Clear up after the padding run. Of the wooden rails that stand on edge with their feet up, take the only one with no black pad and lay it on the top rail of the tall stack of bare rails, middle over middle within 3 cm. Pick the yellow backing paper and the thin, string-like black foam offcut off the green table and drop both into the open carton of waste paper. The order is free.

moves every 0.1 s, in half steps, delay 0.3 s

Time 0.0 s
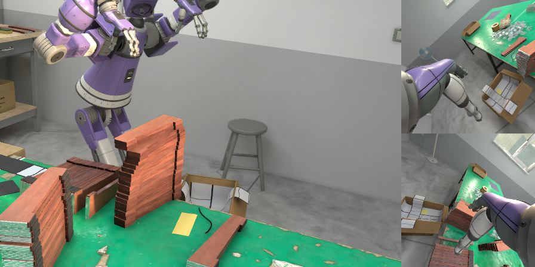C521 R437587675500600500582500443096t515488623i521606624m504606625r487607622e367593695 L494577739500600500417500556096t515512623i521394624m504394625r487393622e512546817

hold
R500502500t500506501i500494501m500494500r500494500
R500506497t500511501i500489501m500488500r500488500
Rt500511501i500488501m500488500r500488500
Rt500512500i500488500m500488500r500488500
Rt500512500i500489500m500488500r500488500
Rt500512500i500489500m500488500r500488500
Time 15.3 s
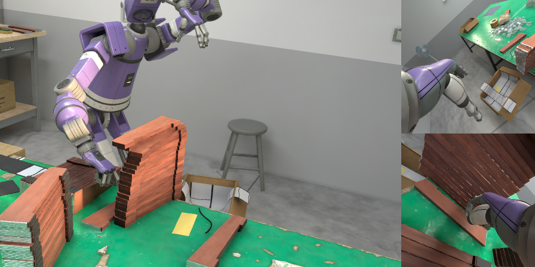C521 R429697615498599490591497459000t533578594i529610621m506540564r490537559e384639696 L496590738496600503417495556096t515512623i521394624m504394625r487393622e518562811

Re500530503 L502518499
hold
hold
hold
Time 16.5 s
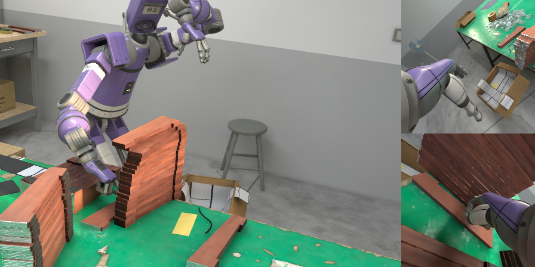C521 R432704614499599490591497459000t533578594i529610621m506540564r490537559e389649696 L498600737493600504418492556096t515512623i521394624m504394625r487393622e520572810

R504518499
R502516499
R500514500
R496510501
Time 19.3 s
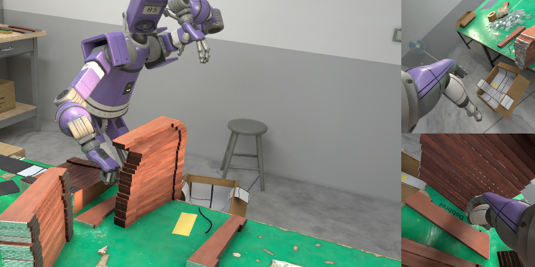C521 R433693617499600498590500456000t533578594i529610621m506540564r490537559e385645695 L498600737493600504418492556096t515512623i521394624m504394625r487393622e520572810

hold
Rt499491511i499500501m500499507r500499502
Rt495467526i496498502m499504530r500496516
Rt490433530i494495503m499527553r499516551
Rt486425518i494496502m499559551r498550560
Rt486443503m499555529r498567542
Rt491470496m499534507r499554512
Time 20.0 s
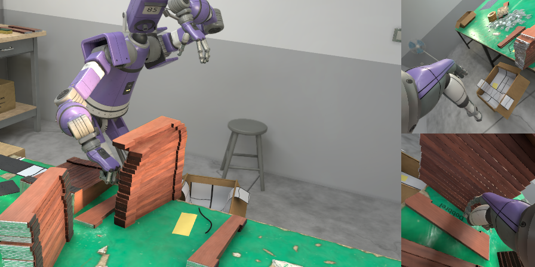C521 R433692617499600498590500456001t531558614i526609622m505539585r490533569e385645695 L498600737493600504418492556096t515512623i521394624m504394625r487393622e520572810

Rt496488497m500518499
Rr500511498
hold
R502508499t500505501i500490501m500491500r500494500
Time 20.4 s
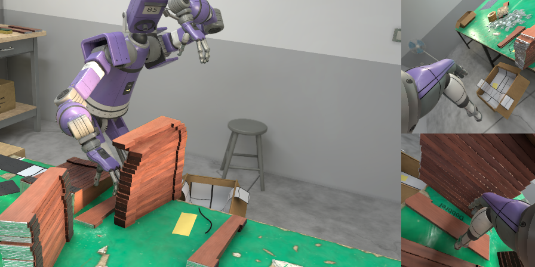C521 R433693617499600498590500456096t516490624i521606624m504598626r488600623e385645695 L498600737493600504418492556096t515512623i521394624m504394625r487393622e520572810

R503522497t500511501i500484501m500487500r500488500
R506536495t500514501m500488500r500488500
R508544494t500511500r500496500
R509542495t500505500m500496500r500495500
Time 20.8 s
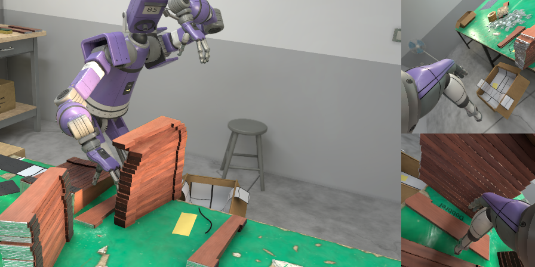C521 R434694617499600498590500456094t515491624i521599625m504600625r488602622e386646695 L498600737493600504418492556096t515512623i521394624m504394625r487393622e520572810

R505536496t500503500i500497500
R502528499t500501500i500499500
R500524500
R500524500
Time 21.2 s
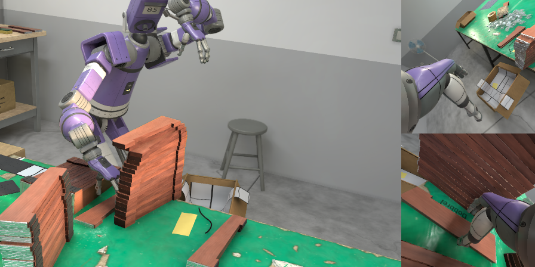C521 R435702616499600499590500456072t515504624i521590625m504591625r488592622e391648694 L498600737493600504418492556096t515512623i521394624m504394625r487393622e520572810

R502524499
R500518500
R500510500
hold
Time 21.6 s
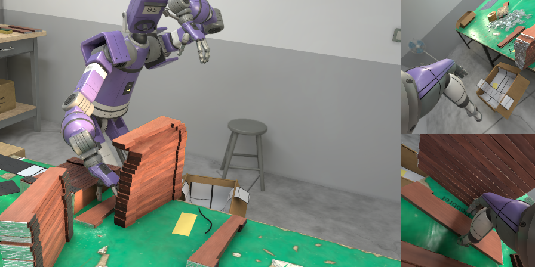C521 R435707616499600498590500456070t515504624i521589625m504590625r488591622e393649695 L498600737493600504418492556096t515512623i521394624m504394625r487393622e520572810

hold
hold
Rt500505500i500493500m500495500r500495500
hold
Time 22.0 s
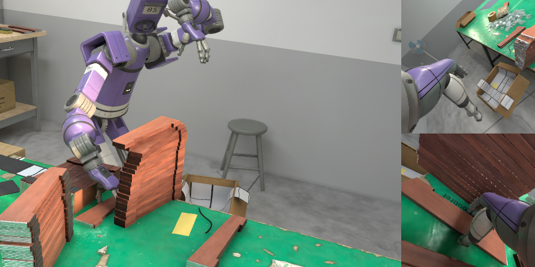C521 R435709616499600498590500456070t515504624i521589625m504590625r488591622e394649695 L498600737493600504418492556096t515512623i521394624m504394625r487393622e520572810

Rt500505500i500494500m500495500r500495500
Rt500505500i500494500m500495500r500495500
Rt500499500m499495500r500495500
Ri500499500m499495500r500495500
Rm500495500r500495500
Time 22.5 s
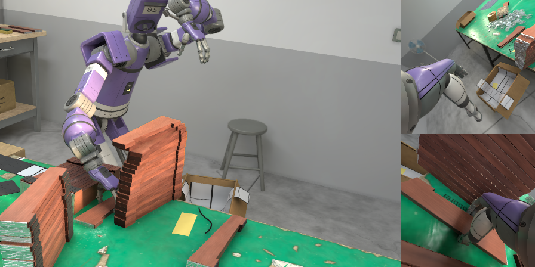C521 R435709616499600498590500456058t515510624i521581625m505584625r488584622e394649695 L498600737493600504418492556096t515512623i521394624m504394625r487393622e520572810

Ri500501500m500495500r500495500
Rt500502500i500499500m501500500r500495500
Rt500517499i500492499m500498499
Rt501531495i499485498m500495498
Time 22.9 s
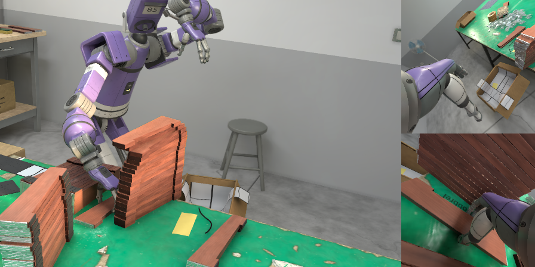C521 R435709616499600498590500456057t515507624i521580625m504578625r488578622e394649695 L498600737493600504418492556096t515512623i521394624m504394625r487393622e520572810

Rt502538492i499481497m500490498r500494499
Rm500490498
Rt502537491i500478495m500487497
Rt501537491i500478495
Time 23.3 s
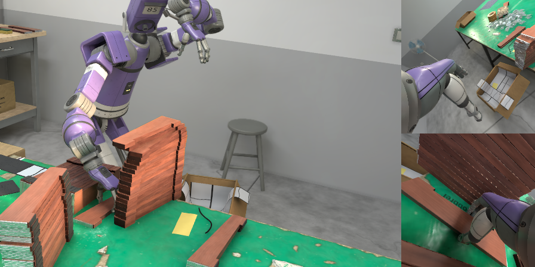C521 R435709616499600498590500456052t516511624i520578625m504578625r487578622e394649695 L498600737493600504418492556096t515512623i521394624m504394625r487393622e520572810

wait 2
R500494500 L500494500e501504492
R502478499499502498500e503484503 L498478501e503510482
R503458497e508468504 L497460500e503504475
R503444497499500498500e510456502 L498448501499500498500e498494476
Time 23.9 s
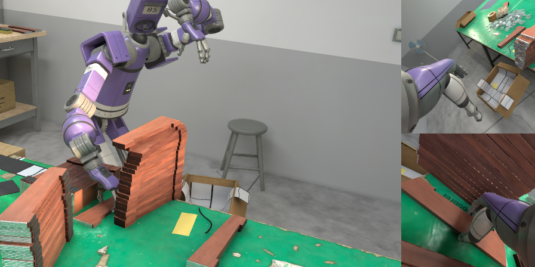C521 R435709616499600498590500456052t516511624i521577625m503577625r487577622e394649695 L498600737493600504418492556096t515512623i521394624m504394625r487393622e520573809

R502438499e508450501 L498444501e494486479
R498446501e510452502 L498450501e493476488
R497460503e515450503 L500462500e492470496
R497482503501500502500t500538491r501493499e521456501 L503482497501500502500e497478503
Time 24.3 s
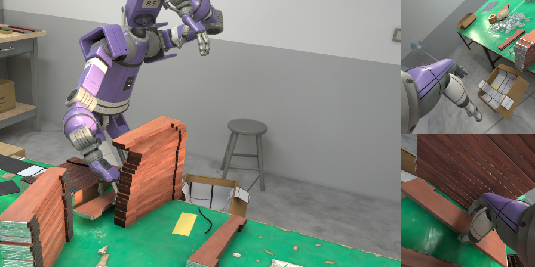C521 R436698616500600497590499455052t516511624i521577625m503577625r487577622e395641695 L498590737494600504418493556096t515512623i521394624m504394625r487393622e520572805

R497500503e517478499 L506500498
R500506503501500502500e507498499
Re500502500 L500500500
hold
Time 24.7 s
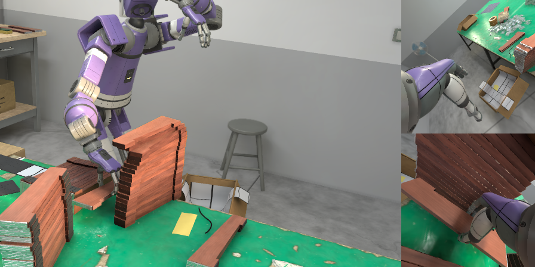C521 R435694616500600498590499456052t516511624i521577625m503577625r488577622e399633696 L498585737493600504418492556096t515512623i521394624m504394625r487393622e520568805

hold
R501480502
R501460504t499538491
R499434508500498500500
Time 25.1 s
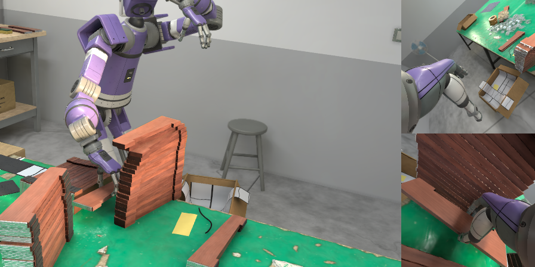C521 R435694616499600498590500456052t516511624i521577625m503577625r488577622e399633696 L498585737493600504418492556096t515512623i521394624m504394625r487393622e520568805

R499414514
R500400516500496500500
R501396517
R501400517
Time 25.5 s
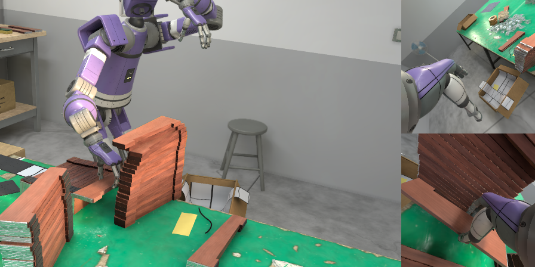C521 R435682618499600498590500456052t516510624i521577625m503577625r488577622e392634697 L498585737493600504418492556096t515512623i521394624m504394625r487393622e520568805

R501398517502498499500
R501396514502496499500
R501398514500496500500
R501398514
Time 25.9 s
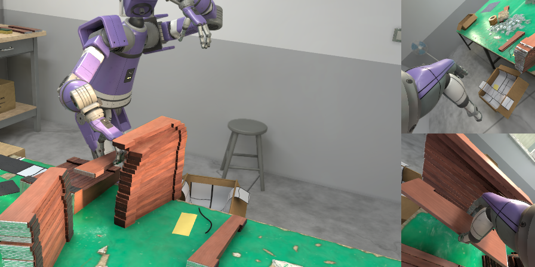C521 R435662621499600498591500458052t515510624i521577625m503577625r488577622e386630696 L498585737493600504418492556096t515512623i521394624m504394625r487393622e520568805

R501398514500498500500
R506400513502496499500
R515402509
R532416498500498500500
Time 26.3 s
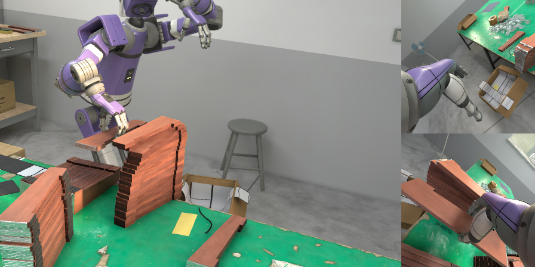C521 R436641624499600498591500460052t515510624i521577625m503577625r488577622e385622693 L498585737493600504418492556096t515512623i521394624m504394625r487393622e520568805

R548436486500498500500
R564464477
R572484468
R573500463
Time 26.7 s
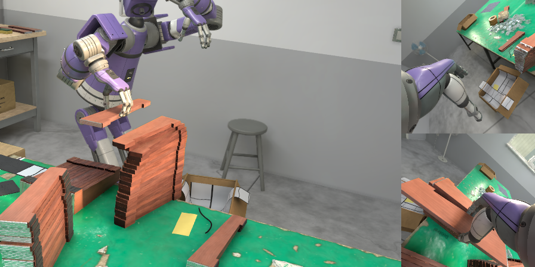C521 R443623623499600498592500462052t515510624i521577625m503577625r488577622e393613689 L498585737493600504418492556096t515512623i521394624m504394625r487393622e520568805

R572506465
R564512468t499538491m501488498r500493499
R551514474
R535520482
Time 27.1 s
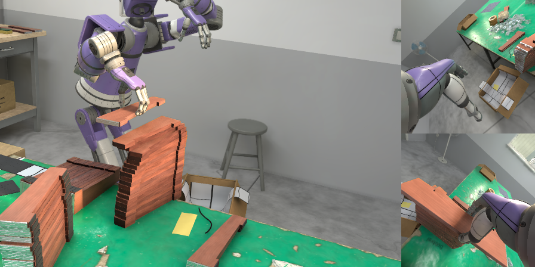C521 R456623617499600499592500462052t515510624i521577625m503577625r488577622e409604687 L498585737493600504418492556096t515512623i521394624m504394625r487393622e520568805

R521524488
R512530493
R506526495
R503518497
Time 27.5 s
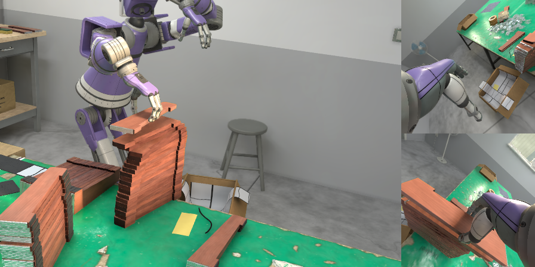C521 R464627613499600499592500462052t515510624i521577625m504578626r487578622e418597687 L498585737493600504418492556096t515512623i521394624m504394625r487393622e520568805

hold
hold
hold
hold
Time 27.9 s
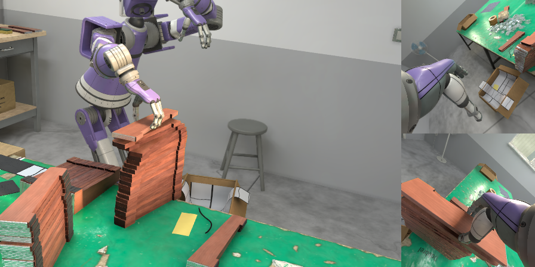C521 R464631613499600498592500462052t515510624i521577625m504578626r487578622e419598688 L498585737493600504418492556096t515512623i521394624m504394625r487393622e520568805

hold
R498504501
R500508500
R500510500
R501510502
R501512502
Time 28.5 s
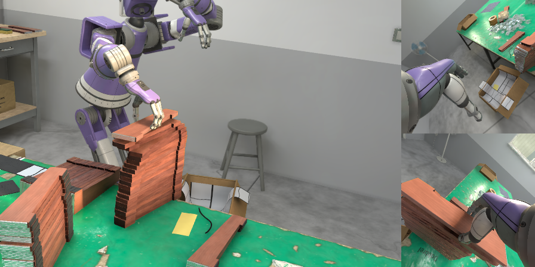C521 R464632613499600498592500462052t515510624i521577625m504578626r487578622e418599688 L498585737493600504418492556096t515512623i521394624m504394625r487393622e520568805

R500512500
R500512500
R500498500
R500498500
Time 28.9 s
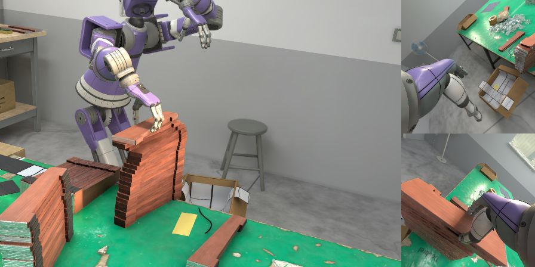C521 R465634613500600498592500462052t515510624i521577625m504577626r487578622e418601688 L498585737493600504418492556096t515512623i521394624m504394625r487393622e520568805

hold
hold
hold
hold
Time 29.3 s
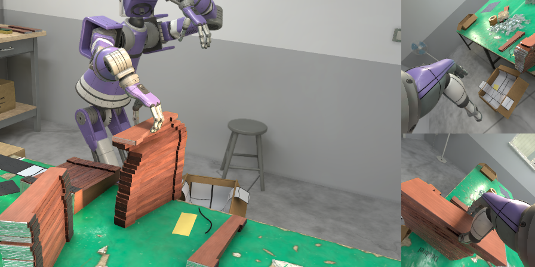C521 R465634613499600498592500462052t515510624i521577625m504578626r487578622e418601688 L498585737493600504418492556096t515512623i521394624m504394625r487393622e520568805

Rt501531494i500483497m501490497r500494499
Rt500512499i500494499m500496499r500498500
Rt500499500i500501500m500501500r500501500
hold
Rt500499500i500502500m500502500r500502500
Rt500499500i500502500m500502500r500503500
Rt500497500i500505500m500505500r500506500
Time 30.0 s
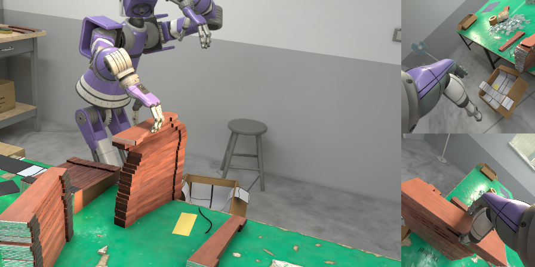C521 R465634613500600498592500462057t515507624i521579625m504579626r487579622e418601688 L498585737493600504418492556096t515512623i521394624m504394625r487393622e520568805

Rt500494500i500510500m500510500r500510500
Ri500509500m500509500r500509499
Rt500498500i500506500
hold
Rt500501500
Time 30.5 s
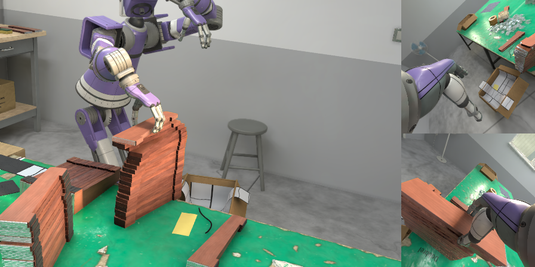C521 R465634613500600498592500462071t515503624i521588625m504588626r487589622e418601688 L498585737493600504418492556096t515512623i521394624m504394625r487393622e520568805

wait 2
R498490501
R498480501
R496470501
R495468504
R489462506
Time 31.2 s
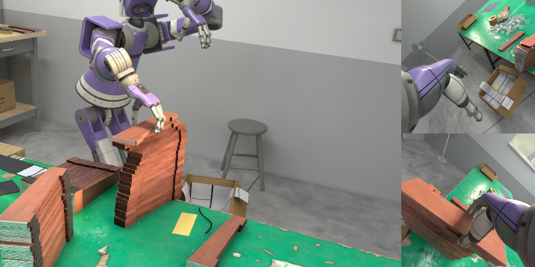C521 R464633613499600498592500462072t515503624i521590625m504590626r487591621e418600688 L498585737493600504418492556096t515512623i521394624m504394625r487393622e520568805

R485458507
R484460508
R485468507
R491482505
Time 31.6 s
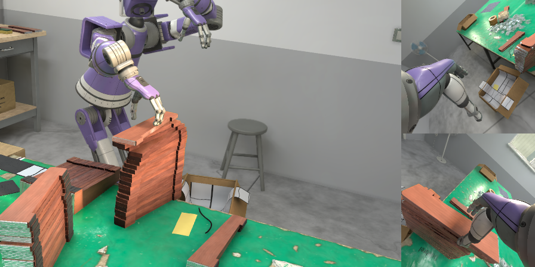C521 R463626614499600498592500462072t515503624i521590625m504590626r487591621e417598687 L498585737493600504418492556096t515512623i521394624m504394625r487393622e520568805

hold
hold
hold
Ri499501500m500499500
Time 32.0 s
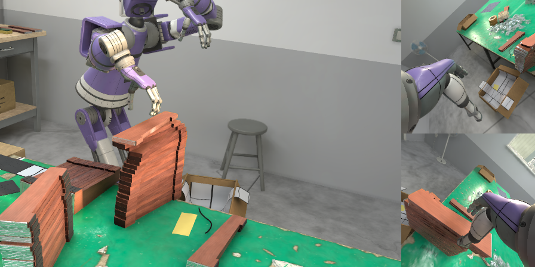C521 R460620615500600498592500462072t515503624i521590625m504590626r487591621e415597687 L498585737493600504418492556096t515512623i521394624m504394625r487393622e520568805

Rt500497500i498505500m500487497r500493500
Rt500491500i496510500m501465481r501469490
Rt500487499i495513499m502459462r502452467
Rt500489498i496510498m502470458r503461450
hold
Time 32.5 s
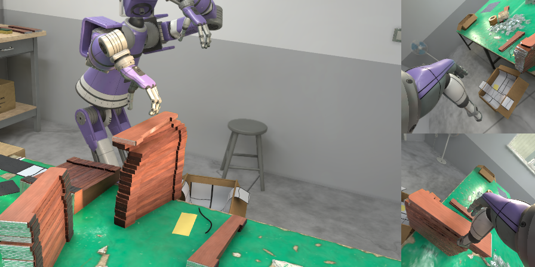C521 R460621615500600498592500462070t515499625i519596625m504573620r487579620e415597687 L498585737493600504418492556096t515512623i521394624m504394625r487393622e520568805

hold
Rm500499494r500499493
Rm500500496r500500496
hold
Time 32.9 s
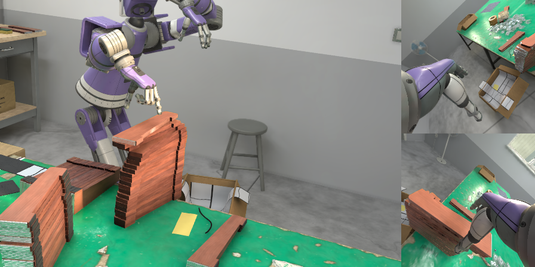C521 R460621615500600498592500462071t515489623i515606624m506543579r490540571e415597687 L498585737493600504418492556096t515512623i521394624m504394625r487393622e520568805

hold
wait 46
R507498515499504498500t500508502i500492502 L505500506
R515496534497510497500t500514502i500487502 L510502515500498500500e510494522
R524496558498518494500t500516499i500484498 L516502526500496500500e512484534
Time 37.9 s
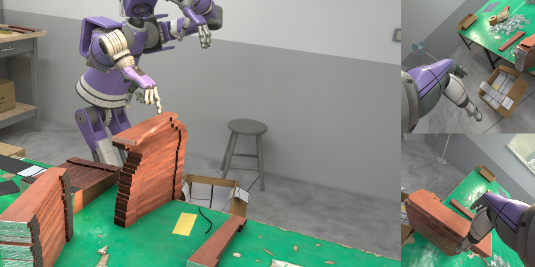C521 R460621615500600498592500462071t515488623i515606624m506543575r490540567e415597687 L498585737493600504418492556096t515512623i521394624m504394625r487393622e520568805

R532494574498522491500t500513494i500488494 L520502530500496500500e514480543
R543496588497528490500t500511487i500489487 L526504538500496500500e517478556
R553496591496534488500t501510485i501489485 L531502547502494499500e515470565
R561502584497538487500t501509488i501490489 L537504558502492499500e515472575
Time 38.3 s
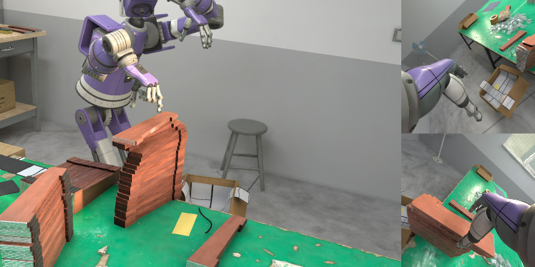C521 R464620623502600496589497454048t515504623i515589624m506543575r490540567e408612688 L500586740493600504417492555096t515512623i521394624m504394625r487393622e522566811

R564502572496538485500t502512494i502490495 L538504562500492500500e511470584
R568506561496538485500t501510498i501491499 L541506567500492500500e506470590
R570508551494538487500t501511499i500495500 L541504570501490502500e502472591
R567508541494538487500i501495500 L539504574501490502500e504488587
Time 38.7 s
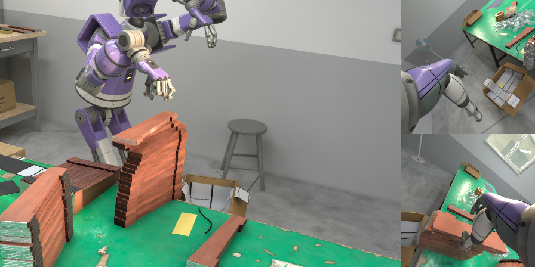C521 R475619640509599491574488434027t516517607i516575608m506543575r490540567e406623691 L507586750494600504414492551096t515512623i521394624m504394625r487393622e525560825

R569510534496540485500t500498500i501497499m500500499r500500499 L539506574502490499500e507504579
R570514528497540487500t500493500i500499500 L539508577502490499500e508516573
R570512523496538488500t500499500i500498500 L538504575502492499500
R571516517494538487500 L535504575502492499500
